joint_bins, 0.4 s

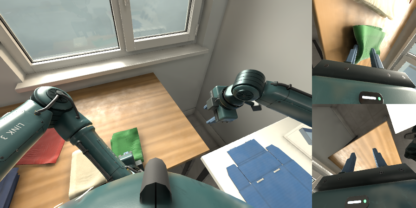R joints 56 56 -62 122 60 -84 -32, 446 -205 948, 34 11 -93, -94 -2 -34, 50. L joints 74 10 -134 122 27 -103 64, 329 112 804, 66 27 -70, 65 27 71, 37. Torso joints 421. Base. Head 0 46. Camera 110 0 1350, 70 0 -72, 0 -100 0

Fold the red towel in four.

128 128 128 128 128 128 128 116 126 126 129 131 129 123 130 87 128 128 128 128 128 128
